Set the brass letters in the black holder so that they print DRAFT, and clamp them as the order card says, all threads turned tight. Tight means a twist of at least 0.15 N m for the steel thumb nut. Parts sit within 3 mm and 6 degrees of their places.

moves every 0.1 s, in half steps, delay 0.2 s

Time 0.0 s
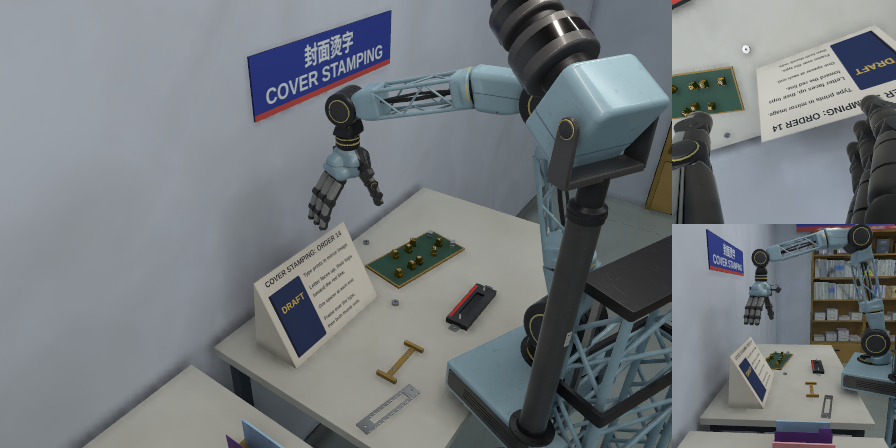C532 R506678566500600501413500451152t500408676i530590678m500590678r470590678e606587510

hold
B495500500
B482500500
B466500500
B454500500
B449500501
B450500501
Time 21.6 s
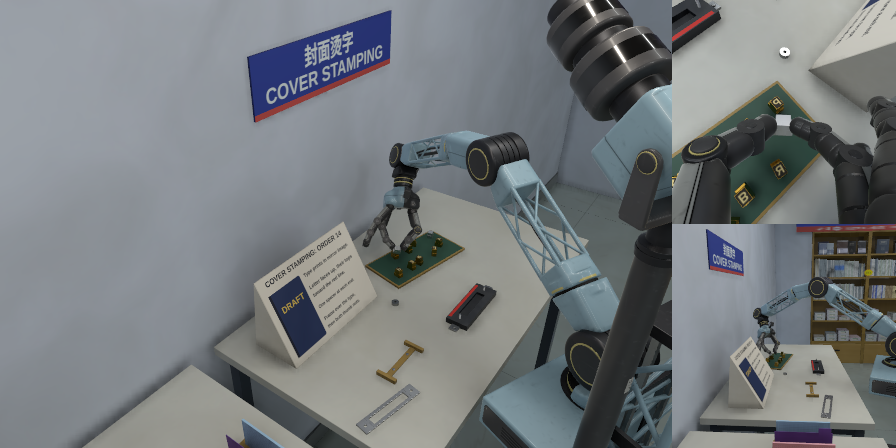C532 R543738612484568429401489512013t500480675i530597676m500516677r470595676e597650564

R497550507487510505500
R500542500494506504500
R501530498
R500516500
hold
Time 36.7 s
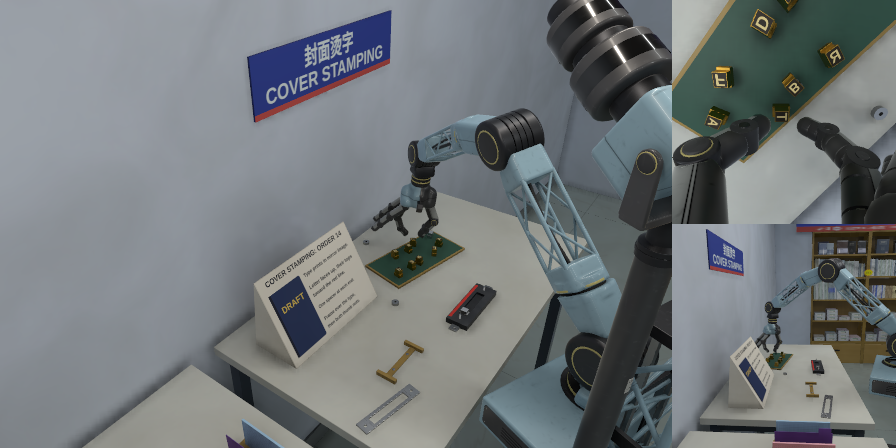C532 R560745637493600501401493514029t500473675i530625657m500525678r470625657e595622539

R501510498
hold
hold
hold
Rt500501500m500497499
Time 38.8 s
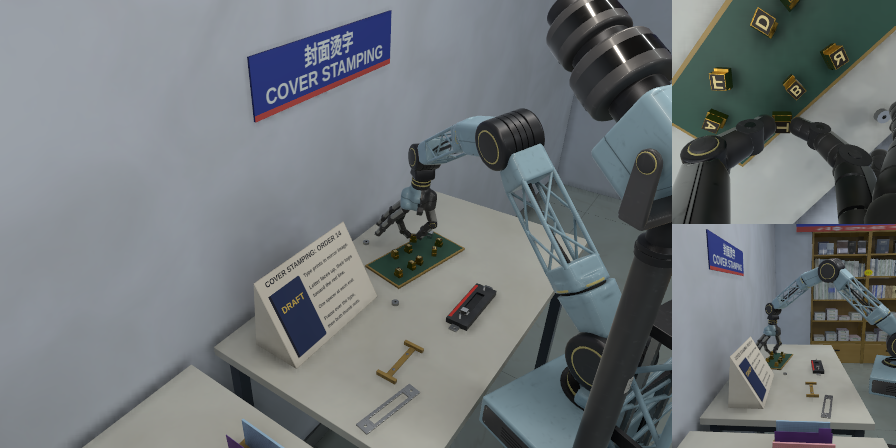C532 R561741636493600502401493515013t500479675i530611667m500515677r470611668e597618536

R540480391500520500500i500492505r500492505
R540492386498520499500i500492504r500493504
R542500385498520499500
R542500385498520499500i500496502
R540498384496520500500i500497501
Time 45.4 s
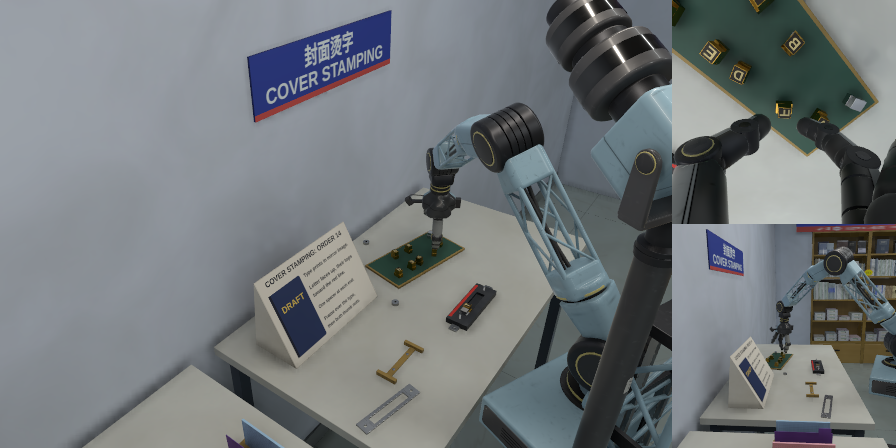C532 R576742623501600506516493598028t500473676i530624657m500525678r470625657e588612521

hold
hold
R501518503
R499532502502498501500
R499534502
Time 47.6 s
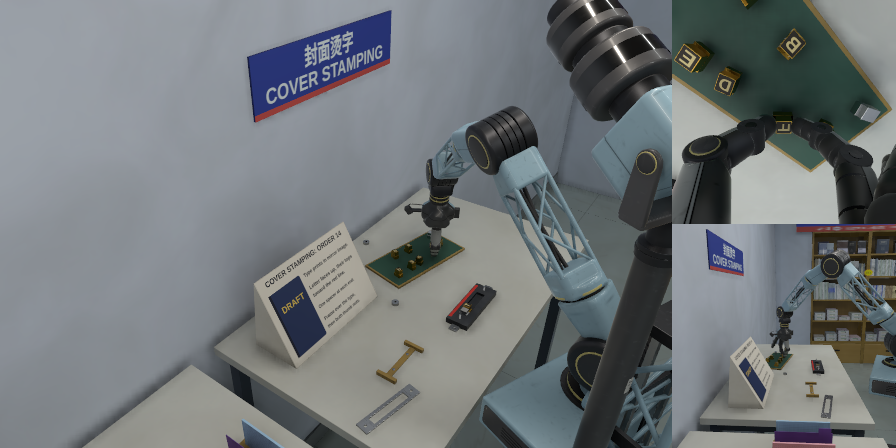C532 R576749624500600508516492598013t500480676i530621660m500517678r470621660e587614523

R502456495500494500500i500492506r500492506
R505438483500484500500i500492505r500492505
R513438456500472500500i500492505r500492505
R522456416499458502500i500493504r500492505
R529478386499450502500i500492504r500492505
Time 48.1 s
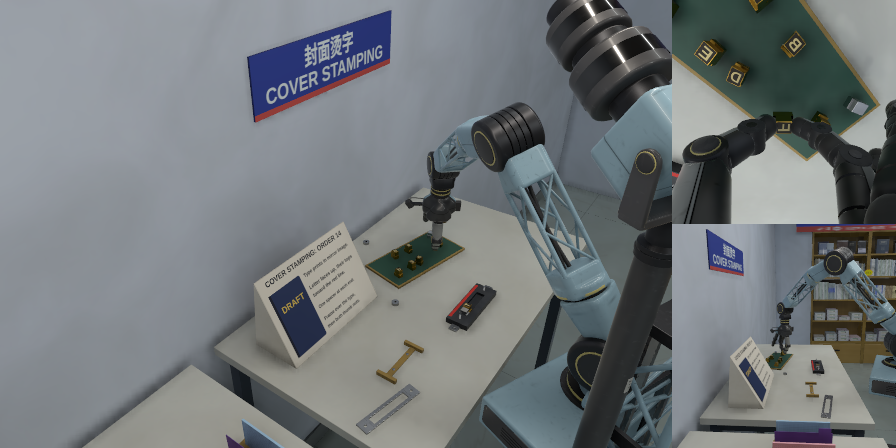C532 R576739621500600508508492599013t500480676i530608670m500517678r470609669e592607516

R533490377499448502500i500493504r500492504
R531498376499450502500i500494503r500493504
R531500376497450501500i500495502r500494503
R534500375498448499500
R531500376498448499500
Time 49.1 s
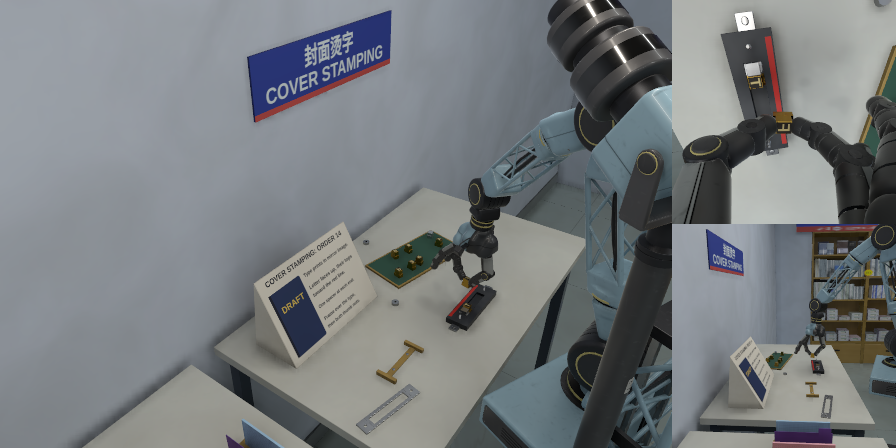C532 R591737561492600504428491569013t500480676i530595676m500517678r470595676e627586482

R502536496
R503522499
hold
hold
hold
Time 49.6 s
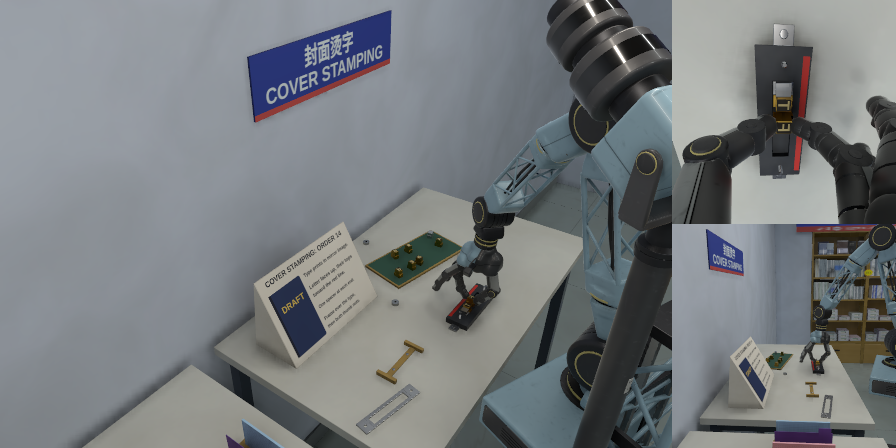C532 R592746557492600502422492562013t500480676i530595676m500517678r470595676e623587487

hold
hold
R498502499499498502500
R497504497
R497508497
R497508497
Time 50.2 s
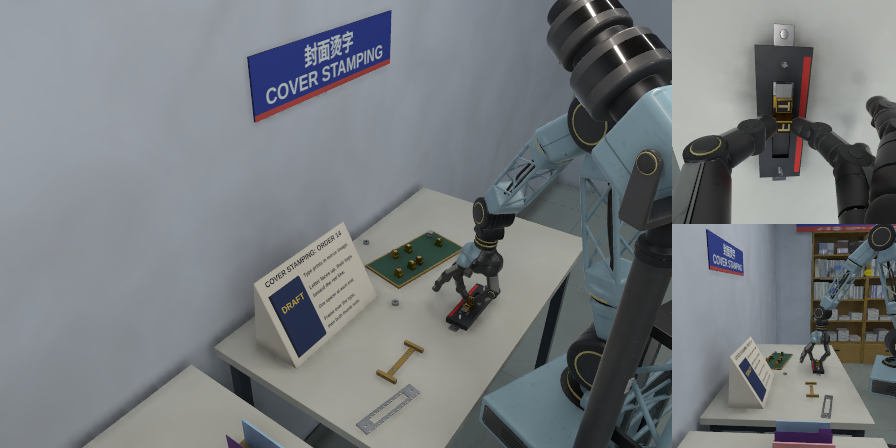C532 R592746557491600502422492562013t500480676i530595676m500517678r470595676e623588487

R499510497e487502505
R499510497e488502503
R497506497503500499500
R499502497506500496500
hold
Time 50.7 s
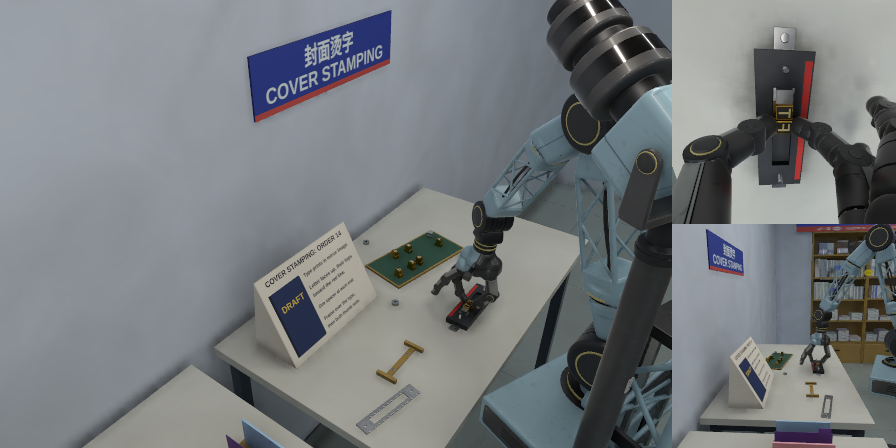C532 R591749556491600503422492562013t500481676i530595676m500517678r470595676e621588488

hold
hold
R500500500t500504499m500493498
Rt500499500m500499500
Rm500501500
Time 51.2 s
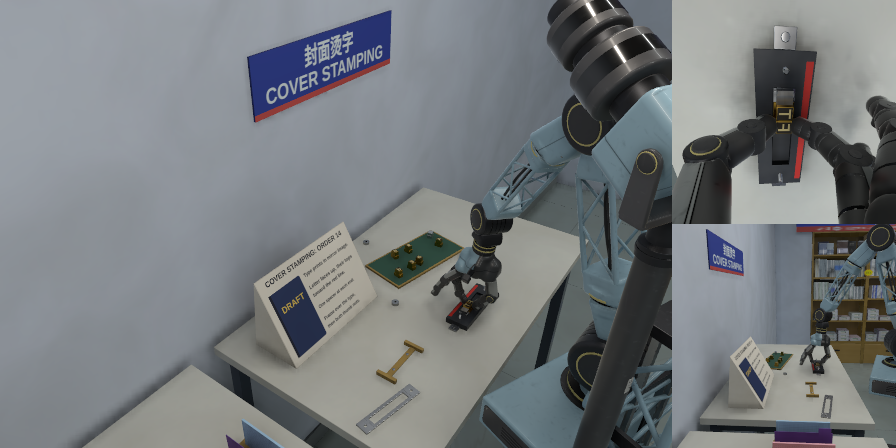C532 R591749556493600505421491561013t500480676i530595676m500517678r470595676e621588487

Rt500499500
Rt500499500m500501500
Rt500498500
Rt500494500i500502499m500505499r500502499
Rt500492500i500515492m500506499r500515492
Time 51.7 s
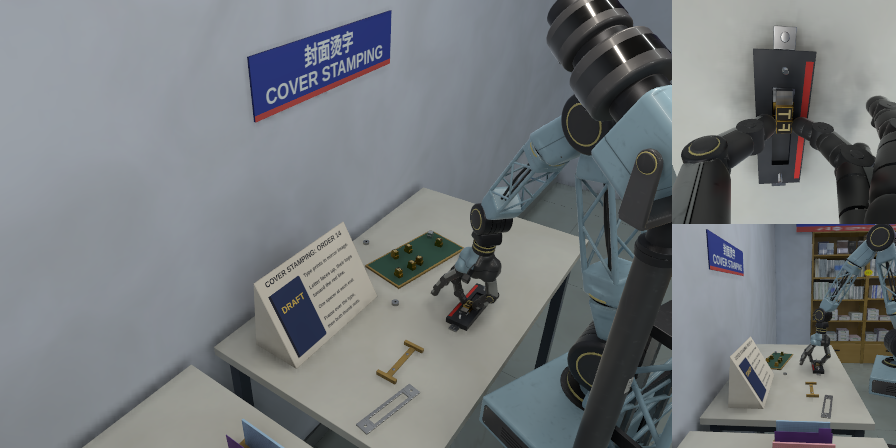C532 R591749556493600505421491561017t500479676i530595676m500519678r470595676e621588487

Rt500492500i500517491m500505500r500522487
Rt500494500i500516490r500522486
R500492500t500496500i500515489r500514489
R500478500i500512490r500509493
R500458509t500501500i500509493r500504496
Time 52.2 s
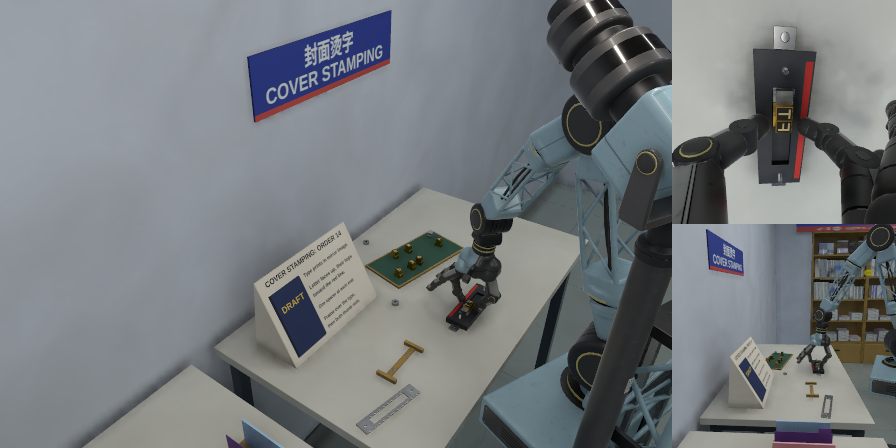C532 R591748556493600505421491561031t500471676i530615665m500525678r470620661e621588487

R497440527t500503500i500505496r500503497
R492444558500498500500r500505496
R486464595
R483486622499496497500r500505496
R483496632r500504496
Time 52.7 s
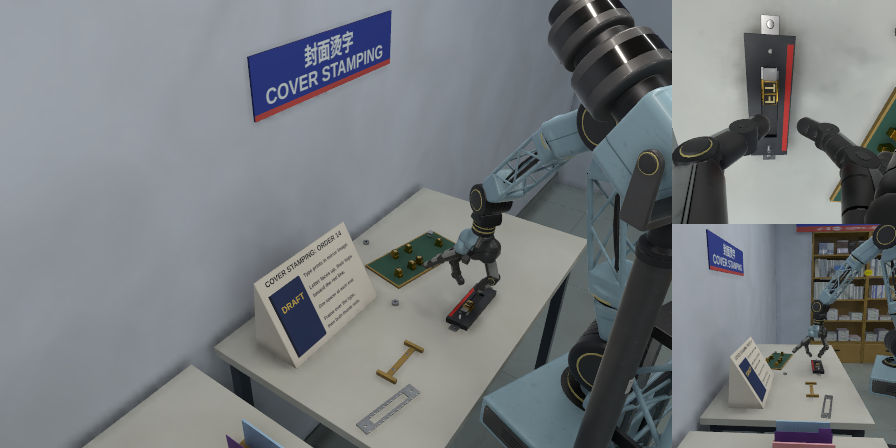C532 R590736568492600505421491561029t500473676i530625657m500525678r470621660e623587486

R484500631500496500500r500502498
R484500631502496501500
R484502631e453544582
R484500631504498500500e455548581
R485502627e463550582
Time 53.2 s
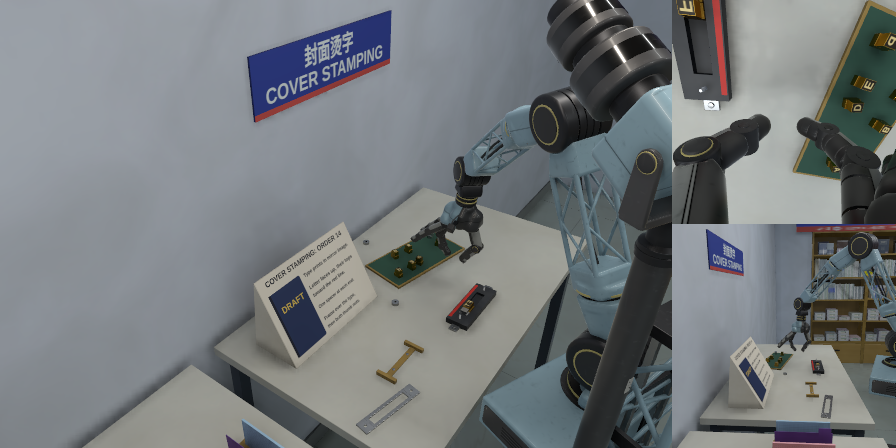C532 R586736602494600503419493558028t500473676i530625657m500525678r470624657e609597509

R485502622502498501500e471552581
R487510608502498501500
R487518588502496501500
R493526560
R496528533
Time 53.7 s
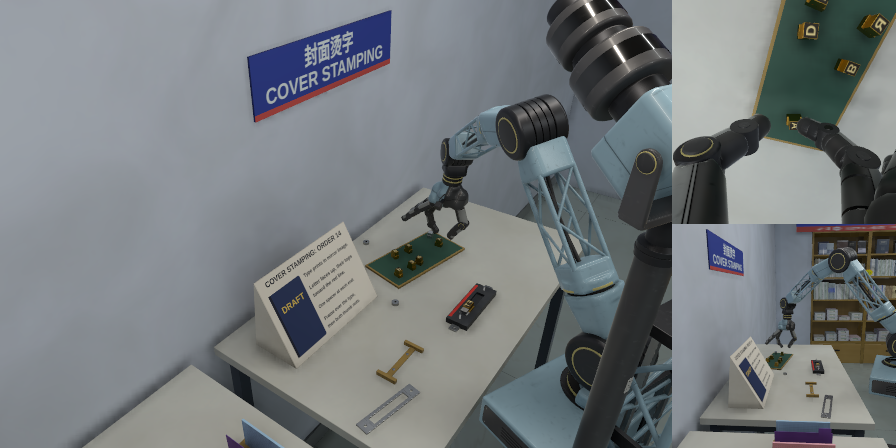C532 R582738632494600503417493556028t500473676i530625657m500525678r470625657e602611530

R499522513
R498508504
hold
hold
hold
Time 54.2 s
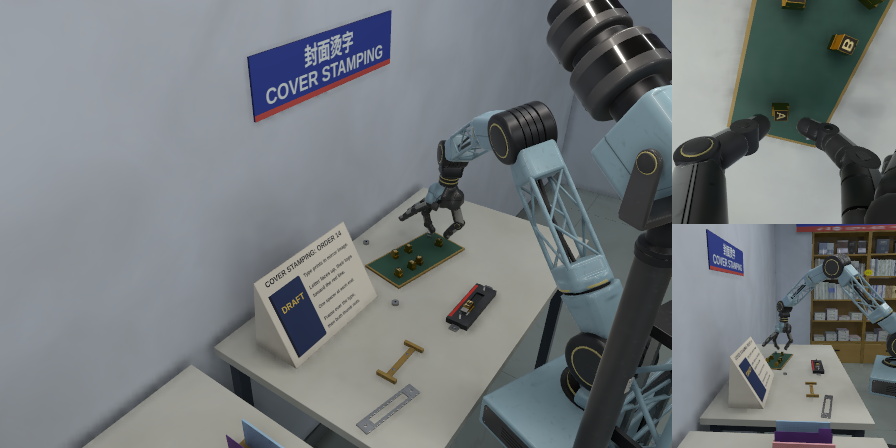C532 R582742636494600504417492556028t500473676i530625657m500525678r470625657e601615534

R501512498
R501524498
R501530498
R503526499
R502518501
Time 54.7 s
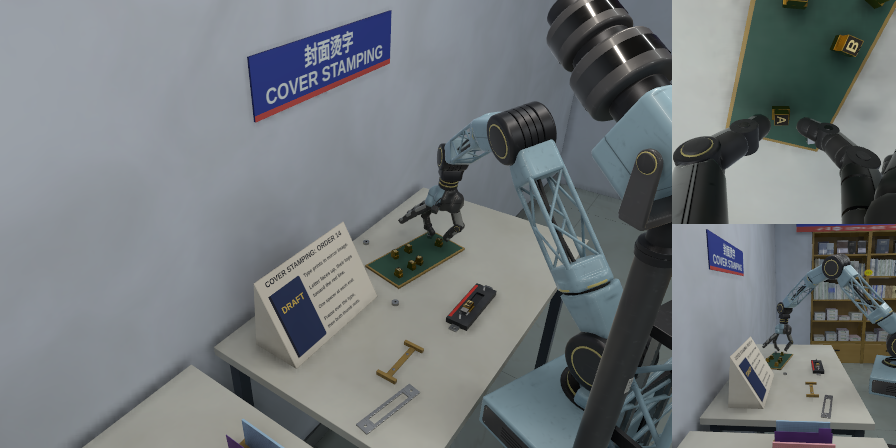C532 R581746636494600504417492556028t500473676i530625657m500525678r470625657e600616536

R500512500
R500506500
hold
hold
hold
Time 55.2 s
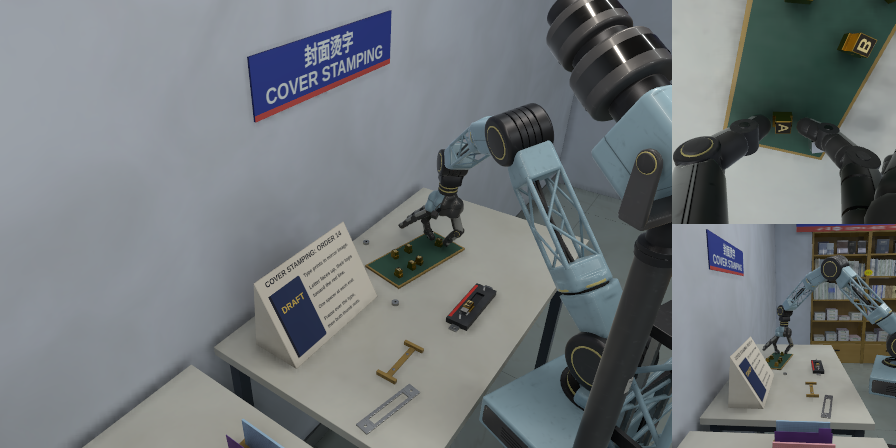C532 R582749636494600504417492556028t500473676i530625657m500525678r470625657e600617537

Rt500503500m500496500
Rt500504500m500495500
Rt500504500m500495500
Rt500504500m500495500
Rt500504500m500495500
Rt500504501m500495500
Rt500504501m500499500
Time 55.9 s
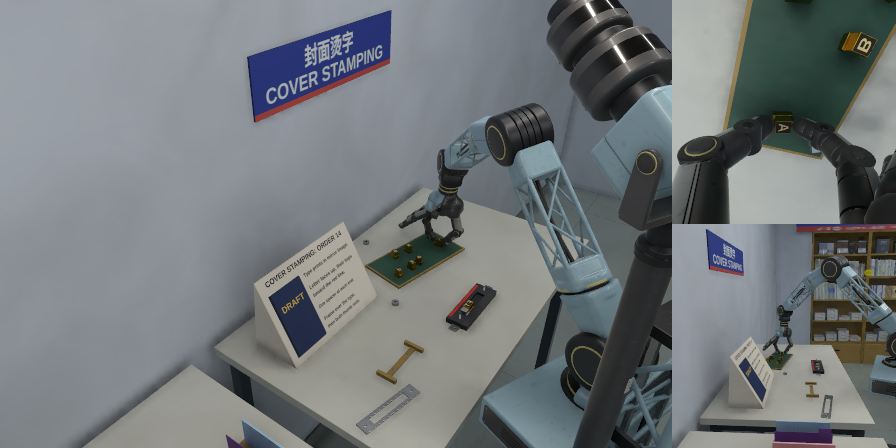C532 R582749636494600504417492556018t500478675i530625657m500519678r470625657e600617537

Rt500502499i500499501m500495498r500499501
Rt500505498i500494505m500490496r500494505
Rt500507496i500493506m500485494r500493506
R500492500i500492506m500486495r500492506
R500478500t500508497i500492506m500486495r500492506
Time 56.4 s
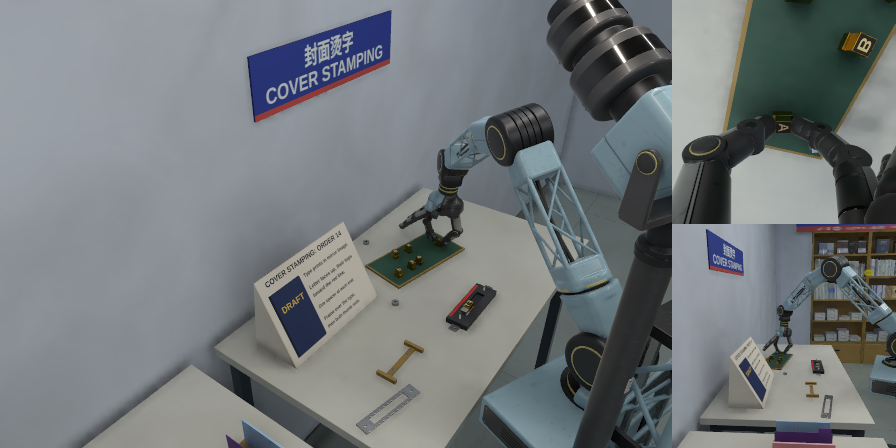C532 R582749636494600504417492556013t500480676i530620661m500516678r470620661e600617537

R500458496i500492506r500492506
R501440487t500509497i500492505r500492505
R507438459i500492505r500492505
R515454421499502502500i500492505r500492505
R520474391497504501500i500492505r500492505e521442418
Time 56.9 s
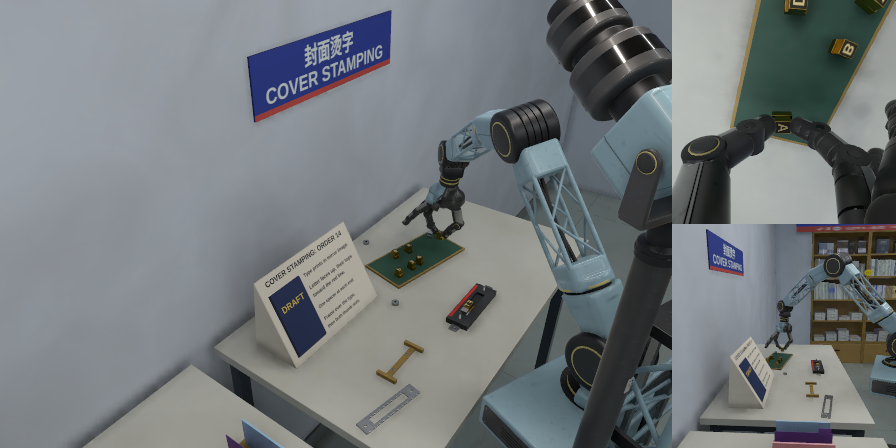C532 R582738633494600505417492556013t500480675i530608669m500516678r470608669e603611530

R521490380497504501500i500492505r500492505
R520498377i500493503r500494503
R521500378498504499500
R521498378496504500500
R520500377i500498501r500498501
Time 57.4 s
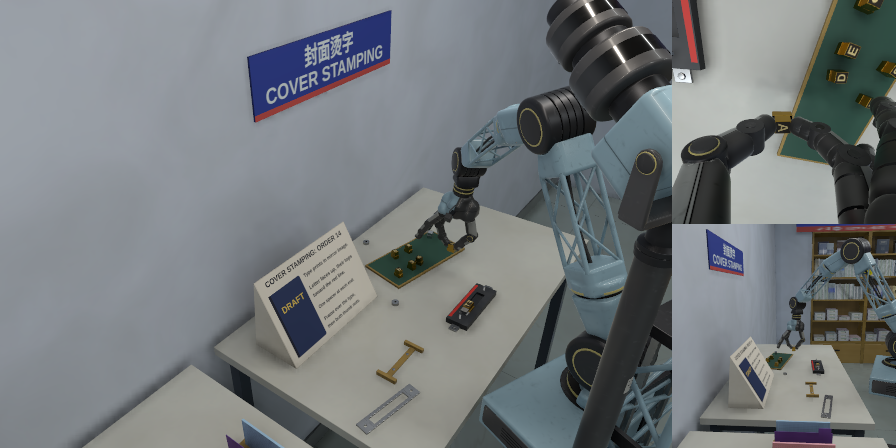C532 R587735602492600505419491558013t500480675i530597675m500516678r470598675e611597508

R523500379496502500500
R521500378498504499500
R519506388498504499500
R518518401496502500500
R514532430496502500500
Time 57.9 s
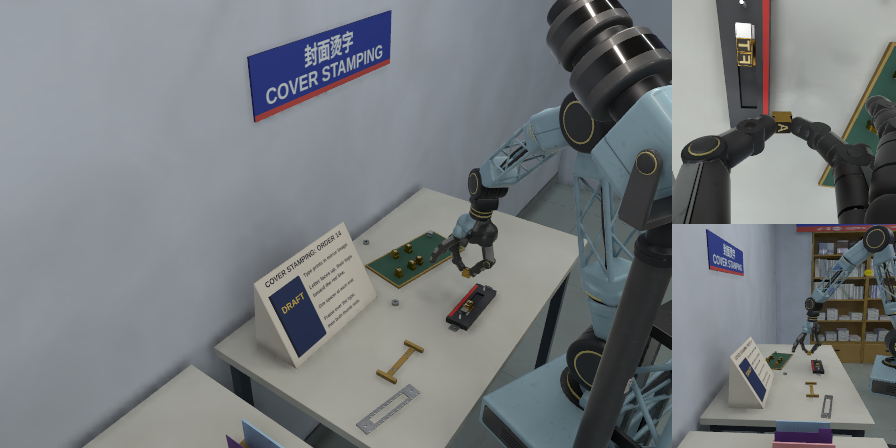C532 R593735571492600504421491561013t500480675i530595676m500516678r470596676e624588487

R506542461
R502542486
R502534496
R502520501
hold
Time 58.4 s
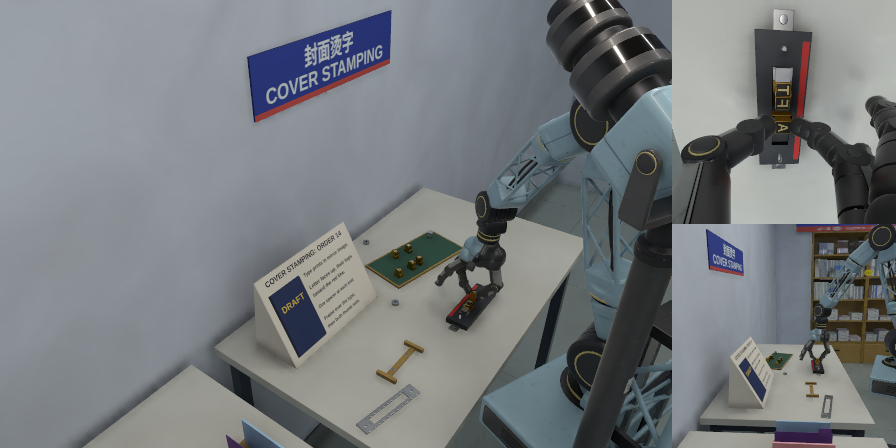C532 R594745560492600502422492562013t500480675i530595676m500516678r470596676e623588487

hold
hold
hold
R497502497509500495500
R496504494515500491500
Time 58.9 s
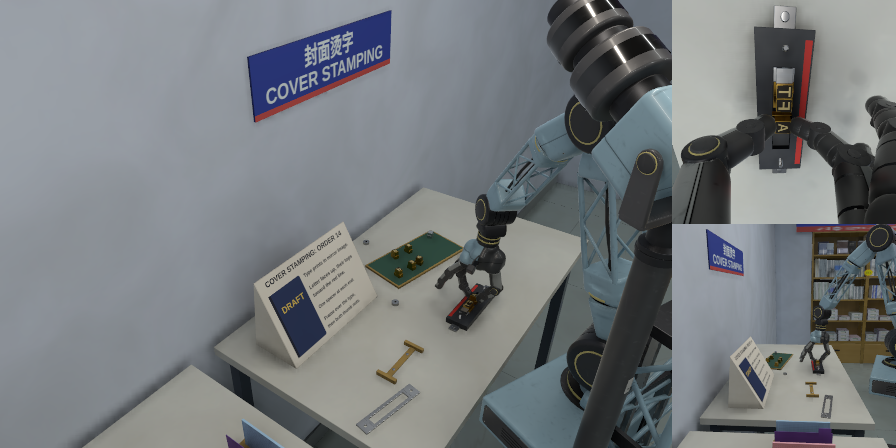C532 R594746561492600502422492562013t500480675i530595676m500516678r470596676e623588488

R494506493511500494500
R496508498
R498510499
R499510497
R499506497503500497500
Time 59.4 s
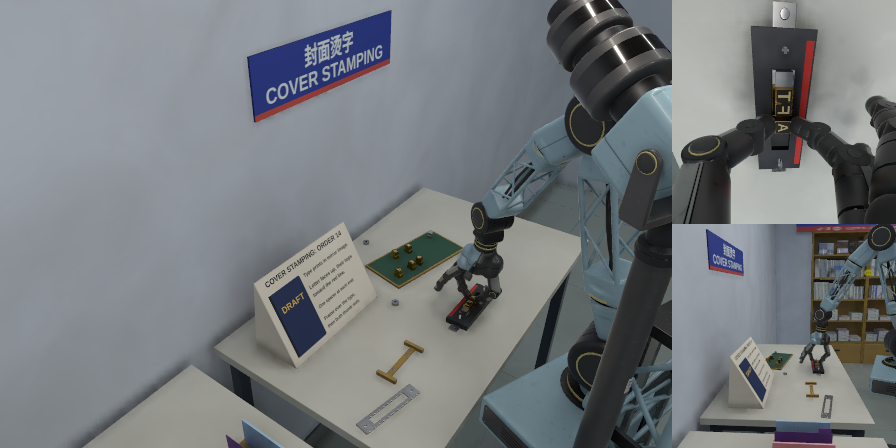C532 R594748560495599509422491561013t500480675i530595676m500516678r470596676e622588487

R499502497506500496500
hold
R500500500503500499500
hold
hold
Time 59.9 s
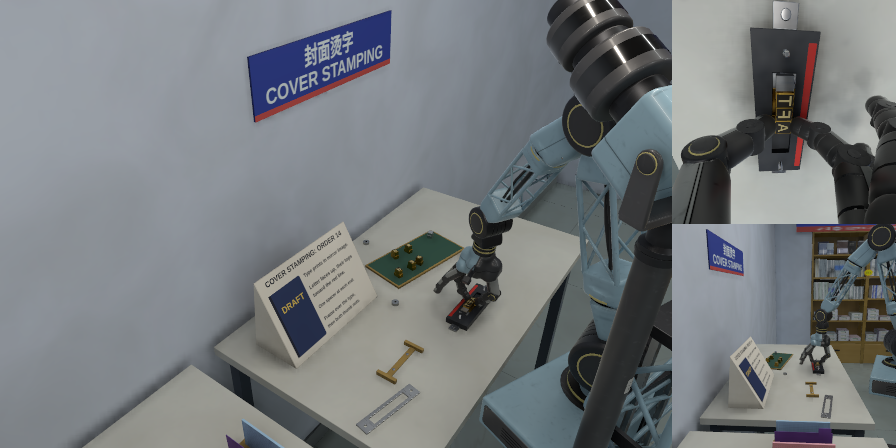C532 R593749559497599512421490561013t500480675i530595676m500516678r470596676e621588486

Rt500507498m500490497r500499500
Rt500502499m500497499r500499500
Rt500499500m500500499r500501500
Rm500500499r500501500
Rt500499500m500500499
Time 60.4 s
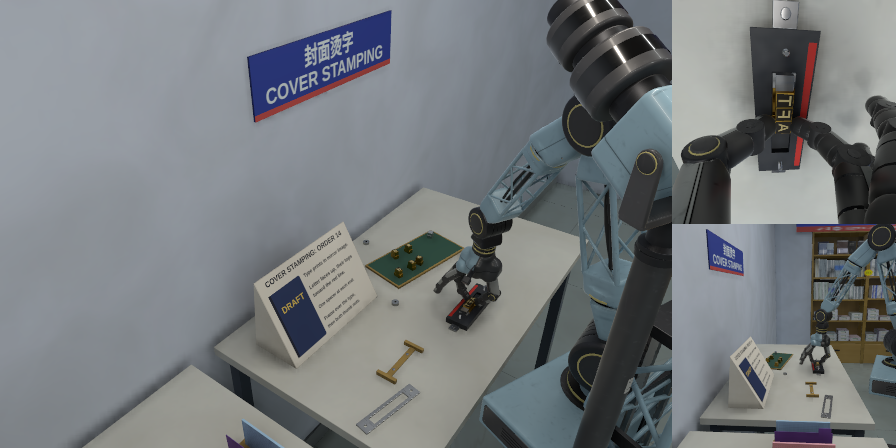C532 R593749559497599512421490561015t500479675i530595676m500517679r470595676e621588486

Rt500498500m500501500
Rt500496500m500502500
Rt500492500i500510495m500507500r500509495
Rt500492500i500517491r500516491
Rt500492501i500517490r500520487
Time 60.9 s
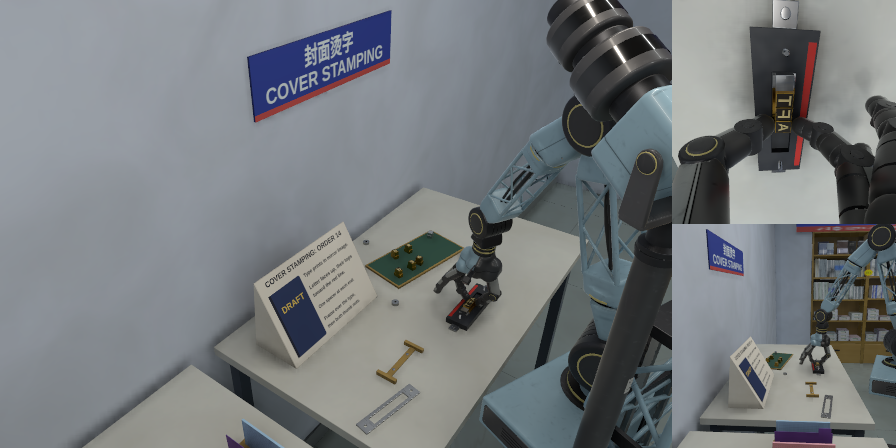C532 R593749559497599512421490561021t500476675i530597675m500520678r470597676e621588486

Ri500516489m500501500r500518487
R500488500t500495501i500514489r500513490
R499470502i500511492r500508493
R491448511500504500500t500501500r500504496
R477440527498508499500t500504500i500503498r500502498
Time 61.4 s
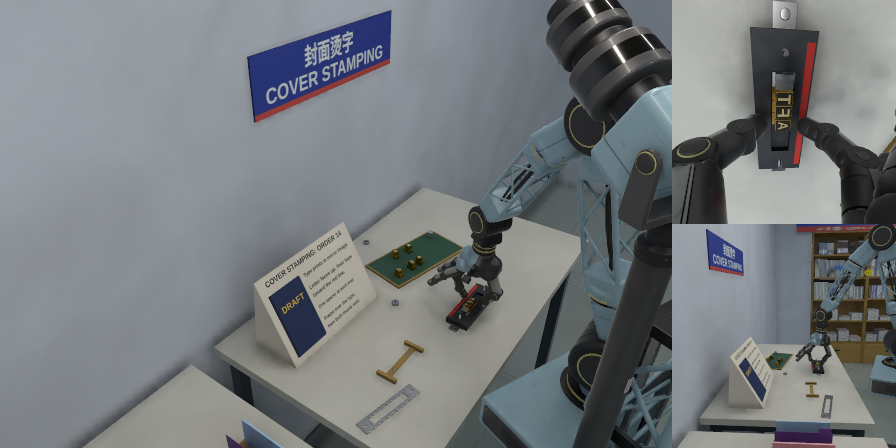C532 R593746560497599512421490561033t500468676i530622659m500524678r470622659e623587484

R452454558497512501500t500505500i500501499r500502499
R431474585497516501500e435518543
R419492599495518502500e411528561
R416498601497516503500i500503497
R420500600498516504500
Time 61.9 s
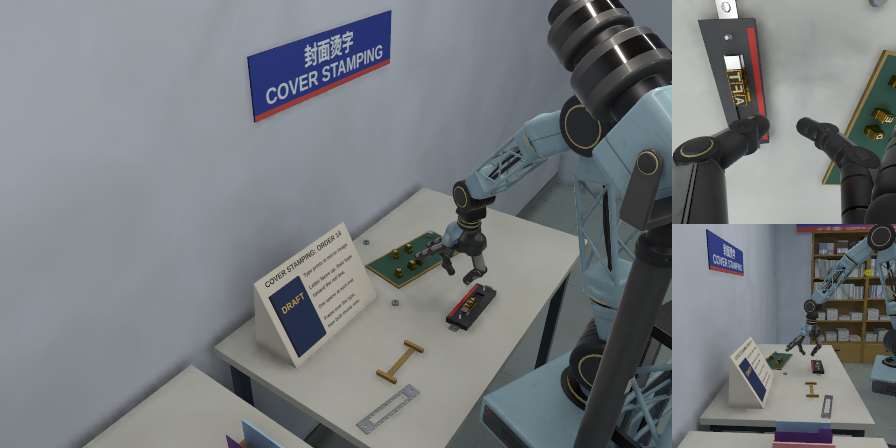C532 R580736576498599510429492570029t500472676i530622659m500524678r470625657e614590489

R420502600498516504500
R418502601498518504500
R420502602500518504500
R422502597500516504500
R427504590500514504500
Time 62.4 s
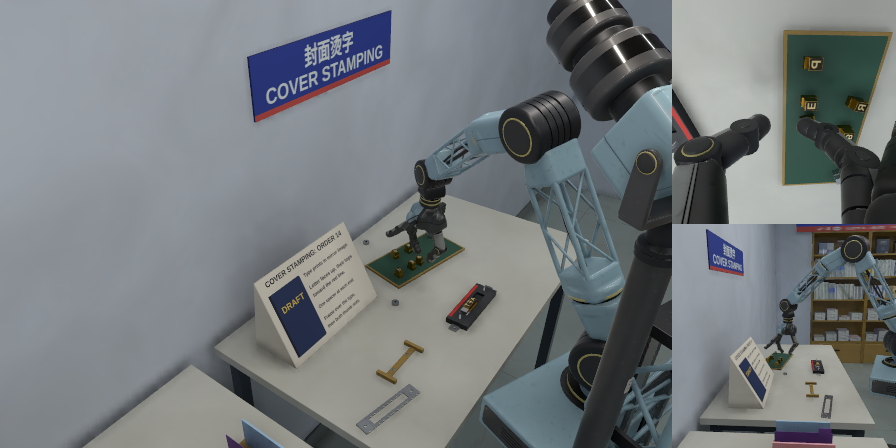C532 R559736602497600507441493581028t500473676i530622659m500524678r470625657e595602507

R440514576501512503500
R454522558501510503500
R471528535501508503500e470534528
R487526518501506503500e480520515
R496516505
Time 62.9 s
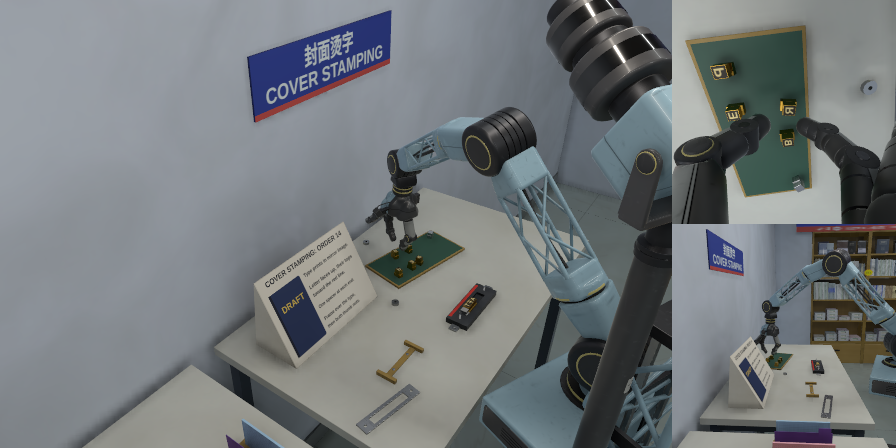C532 R544740620497600506450493586028t500473676i530622659m500524678r470625657e583615521

hold
hold
hold
R502510501
R501522498
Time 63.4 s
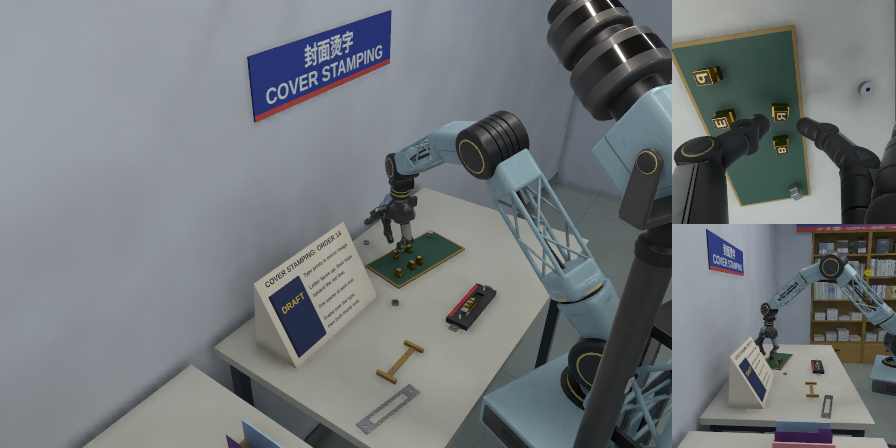C532 R544742621496600507451492587028t500473676i530622659m500524678r470625657e582616522

R501528498
R501524498
R502518501
R500514500
hold
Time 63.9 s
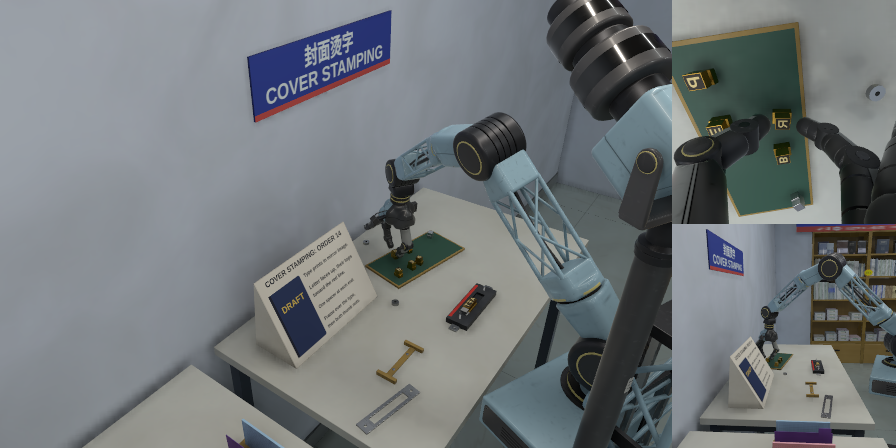C532 R544748621496600507451492587028t500473676i530622659m500524678r470625657e581618523

hold
hold
Rt500504500i500502498m500496500
Rt500505500m500495500
Rt500505500m500495500
Rt500505500i500503497m500495500
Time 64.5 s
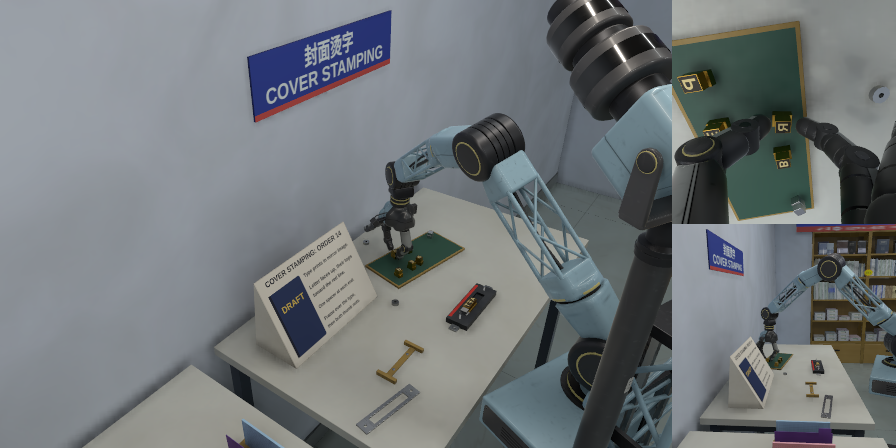C532 R544749620496600507451492587023t500475676i530622660m500522678r470625657e580618524

Rt500505500m500495500
Rt500505500m500495500
Rt500502499m500498499
Rt500504498i500502498m500493497r500498501
Rt500507497i500498502m500488495r500494505
Rt500509496i500494505m500486494r500493506
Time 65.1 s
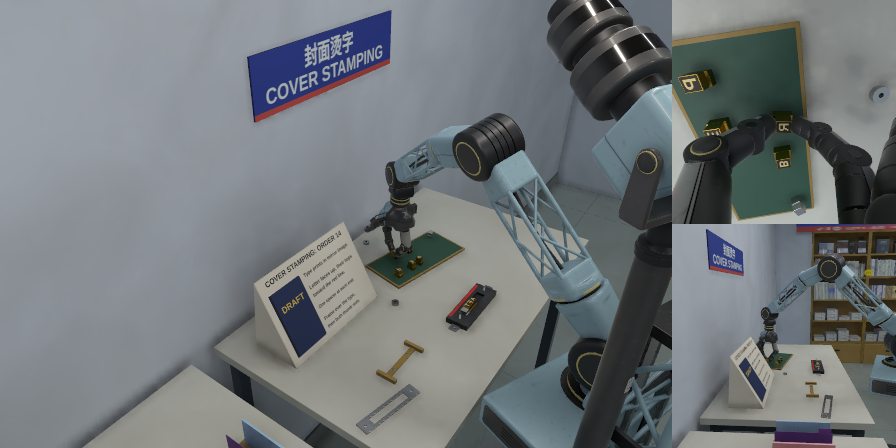C532 R544749620496600507451492587015t500479676i530621661m500518679r470624657e580618524

R500492500i500492506r500492506
R500478500t500509497i500492506m500487495r500492506
R503460499500510500500i500494504r500492506
R507444494500526500500i500495504r500492505
R517444481500544500500i500495503r500492505
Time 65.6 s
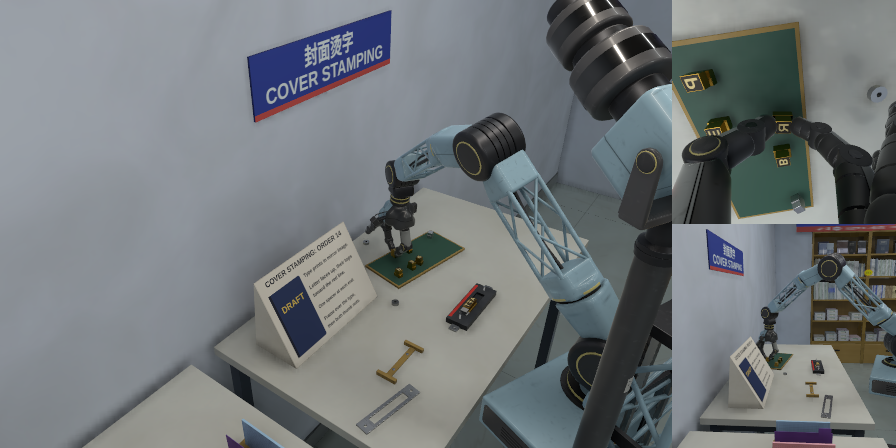C532 R544746620496600507452492587013t500480676i530612668m500516678r470613666e581617522

R534454463500562500500i500495503r500492505
R547472449499570497500r500492505
R550486446499570497500i500496502e512472453
R550496448499568497500e528470467
R551500448499568497500i500496502r500499500e536470474
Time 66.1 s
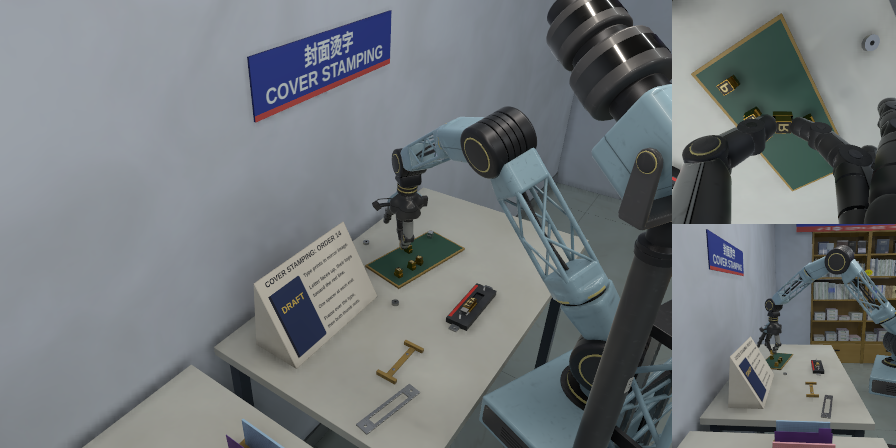C532 R552735612500600508499492600013t500480676i530605672m500516678r470602674e583608509

R550498446497568497500i500496502e533472475
R549500443497568497500e533474475
R550500446499570497500i500497501r500497501e537474477
R552500447498570499500e537474477
R552498447496570498500i500497501r500496501e532478477
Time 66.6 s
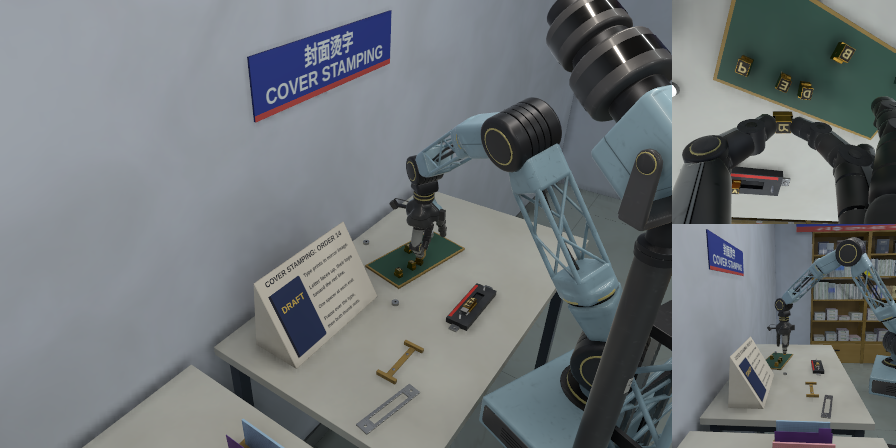C532 R565735598505600506558492581013t500480676i530599675m500516678r470599674e593601502

R553498445496570498500i500497501e535478476
R554500443496570498500e537478475
R554500443498572499500e539478476
R554500443498574499500e543478473
R557500440496576498500e550478476
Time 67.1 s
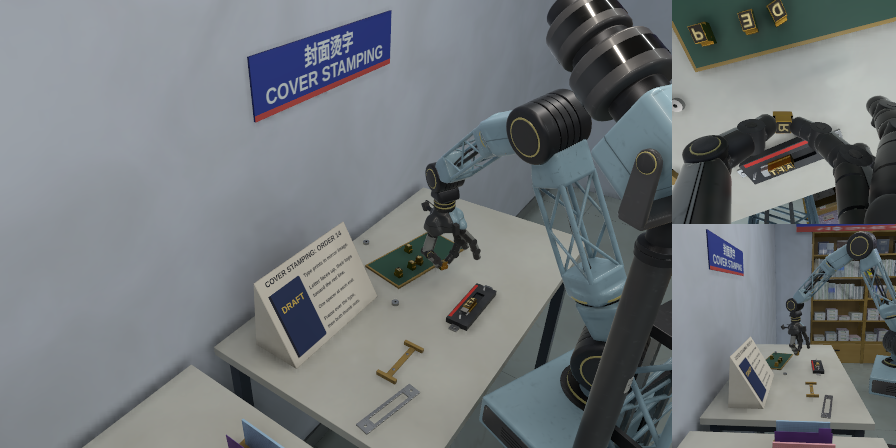C532 R579735583507600500596493529013t500480676i530595676m500516678r470594676e603594495

R559502441496576498500e552480477
R555508446498572499500
R545518452498566499500
R533526464498554499500
R520536480498540499500
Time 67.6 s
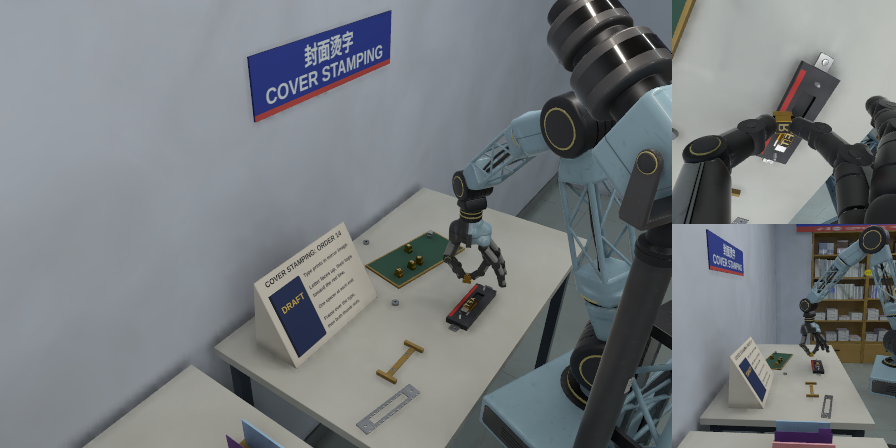C532 R593736568504600495592494462013t500480676i530595676m500516678r470595676e614590489

R510536493498526499500
R503532499498512499500
R500520500e479508508
R501508498e487504501
hold
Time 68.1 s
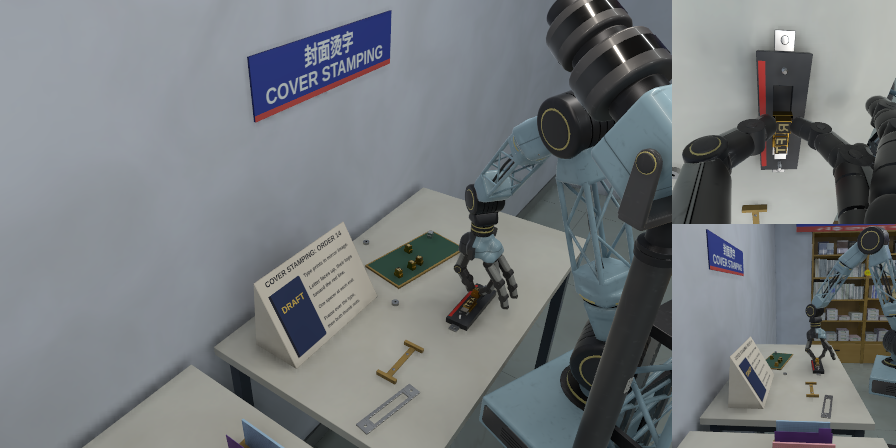C532 R597745564503600492579493439013t500480676i530595676m500516678r470595676e610592492

hold
hold
R498502499
R497506497
R497508497498500499500
